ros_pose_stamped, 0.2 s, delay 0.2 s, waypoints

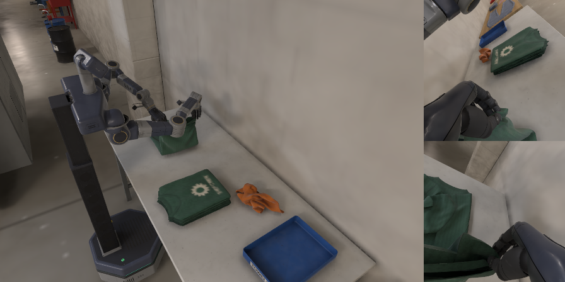R 631 68 216, -1 -3 -100, 42 91 -3, 0, tips 15 44 122, 17 58 126, 3 56 124, -12 52 121, -27 53 109. L 381 68 216, 3 -7 -100, -35 93 -8, 0, tips 16 -47 121, 20 -61 126, 4 -57 125, -13 -53 122, -28 -55 109. Base. Camera -102 -1426 1231, 41 70 -59, 86 -51 -1
right_pose: {position: {x: 0.6311, y: 0.0676, z: 0.2155}, orientation: {x: -0.214, y: -0.977, z: 0.014, w: 0.003}}
right_gripper: {position: 0.0000}
right_thumb: {thumb_x: 0.0149, thumb_y: 0.0437, thumb_z: 0.1223}
right_index: {index_x: 0.0168, index_y: 0.0585, index_z: 0.1255}
right_middle: {middle_x: 0.0032, middle_y: 0.0563, middle_z: 0.1243}
right_ring: {ring_x: -0.0124, ring_y: 0.0516, ring_z: 0.1214}
right_little: {little_x: -0.0273, little_y: 0.0535, little_z: 0.1094}
left_pose: {position: {x: 0.3812, y: 0.0676, z: 0.2156}, orientation: {x: -0.177, y: 0.983, z: -0.039, w: 0.008}}
left_gripper: {position: 0.0000}
left_thumb: {thumb_x: 0.0165, thumb_y: -0.0469, thumb_z: 0.1214}
left_index: {index_x: 0.0201, index_y: -0.0612, index_z: 0.1259}
left_middle: {middle_x: 0.0040, middle_y: -0.0574, middle_z: 0.1246}
left_ring: {ring_x: -0.0126, ring_y: -0.0534, ring_z: 0.1219}
left_little: {little_x: -0.0280, little_y: -0.0553, little_z: 0.1089}
base: {forward: 0.0000, left: 0.0000, turn_left: 0.000}

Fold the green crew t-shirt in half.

right_pose: {position: {x: 0.6315, y: 0.1121, z: 0.2433}, orientation: {x: -0.215, y: -0.977, z: 0.000, w: 0.002}}
right_thumb: {thumb_x: 0.0192, thumb_y: 0.0711, thumb_z: 0.1076}
right_index: {index_x: 0.0196, index_y: 0.0387, index_z: 0.1174}
right_middle: {middle_x: 0.0042, middle_y: 0.0491, middle_z: 0.1206}
right_ring: {ring_x: -0.0125, ring_y: 0.0520, ring_z: 0.1214}
right_little: {little_x: -0.0271, little_y: 0.0539, little_z: 0.1094}
left_pose: {position: {x: 0.3813, y: 0.1117, z: 0.2429}, orientation: {x: -0.176, y: 0.984, z: -0.013, w: 0.002}}
left_thumb: {thumb_x: 0.0196, thumb_y: -0.0718, thumb_z: 0.1073}
left_index: {index_x: 0.0197, index_y: -0.0402, index_z: 0.1176}
left_middle: {middle_x: 0.0040, middle_y: -0.0504, middle_z: 0.1212}
left_ring: {ring_x: -0.0126, ring_y: -0.0542, ring_z: 0.1219}
left_little: {little_x: -0.0278, little_y: -0.0567, little_z: 0.1089}
base: {forward: 0.0004, left: 0.0004, turn_left: 0.001}
